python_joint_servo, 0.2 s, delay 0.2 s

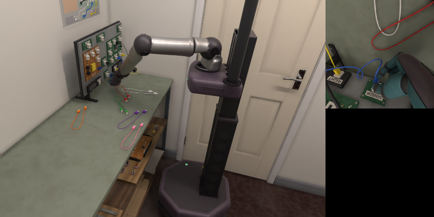R joints -22 86 -45 80 29 -6 -140, 681 -218 941, 73 -69 -3, -5 0 -100, 1, tips 16 36 124, 16 58 125, 7 45 63, -10 43 55, -22 42 50. Torso joints 864. Base. Camera 144 1252 1667, 9 -84 -53, -99 -15 7
arm.servo_j([-0.385, 1.507, -0.783, 1.395, 0.509, -0.104, -2.446])
arm.gripper.move(0.001)
arm.move_thumb(0.016, 0.036, 0.124)
arm.move_index(0.016, 0.058, 0.125)
arm.move_middle(0.007, 0.045, 0.063)
arm.move_ring(-0.010, 0.043, 0.055)
arm.move_little(-0.022, 0.042, 0.050)
torso.move(0.864)
base.move(0.000, 0.000, 0.000)

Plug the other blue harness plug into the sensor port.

arm.servo_j([-0.381, 1.524, -0.814, 1.340, 0.502, -0.037, -2.454])
arm.gripper.move(0.000)
arm.move_thumb(0.017, 0.060, 0.114)
arm.move_index(0.021, 0.035, 0.115)
arm.move_ring(-0.010, 0.043, 0.056)
